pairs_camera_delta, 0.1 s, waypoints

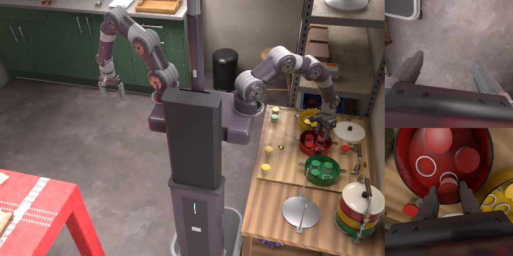R 668 34 1893, 5 74 67, -49 -56 67, 41. L -410 -168 1915, 5 75 66, -96 -14 23, 94. Base. Camera 1396, -5 -74 -67

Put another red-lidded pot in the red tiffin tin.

R: position x=+1 y=+21 z=+19 rotation rx=+0.3 ry=+0.2 rz=-0.1 grip=-4 | L: position x=+0 y=+0 z=+0 | base forward=+0 left=+0 turn_left=+0.0
